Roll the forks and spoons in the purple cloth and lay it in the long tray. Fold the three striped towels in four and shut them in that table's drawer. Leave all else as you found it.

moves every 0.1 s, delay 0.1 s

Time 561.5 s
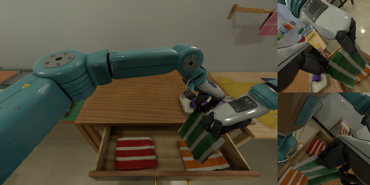C542 R560574283504600499400504502000t514535624i521549625m505550625e635535240 L560574306506600500400506502000t516463625i522450626m505450625e463531295 E500542

hold
hold
hold
hold
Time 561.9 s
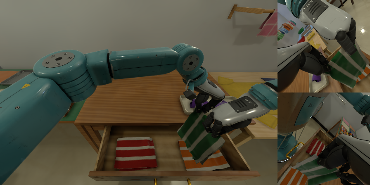C542 R560574283504600499400504502000t514535624i521549625m505550625e635535240 L560574306506600500400506502000t516463625i522450626m505450625e463531295 E500542

hold
hold
hold
hold
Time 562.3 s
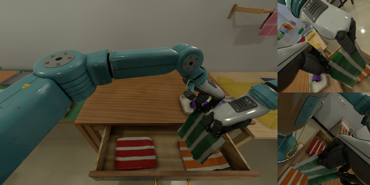C542 R560574283504600499400504502000t514535624i521549625m505550625e635535240 L560574306506600500400506502000t516463625i522450626m505450625e463531295 E500542

hold
hold
hold
hold
hold
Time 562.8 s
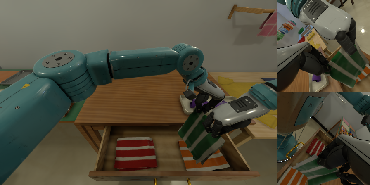C542 R560574283504600499400504502000t514535624i521549625m505550625e635535240 L560574306506600500400506502000t516463625i522450626m505450625e463531295 E500542

hold
hold
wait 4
R503503500 L503503500
R506507499500500499500 L506507500500500499500
